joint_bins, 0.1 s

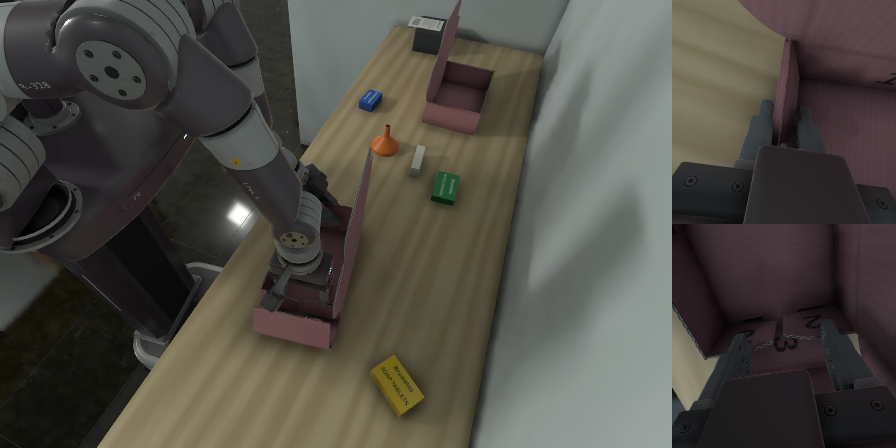R joints -12 35 36 89 0 21 -78, 426 -109 80, -1 0 -100, 100 0 -1, 70. L joints -21 9 96 67 28 -34 -8, 426 109 43, 65 3 -76, 0 -100 -3, 23. Torso joints 754. Base. Camera 560 -401 714, -15 58 -80, 97 26 0

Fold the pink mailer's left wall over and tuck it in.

128 126 127 129 126 129 130 189 129 127 128 129 125 128 130 46 128 128 128 128
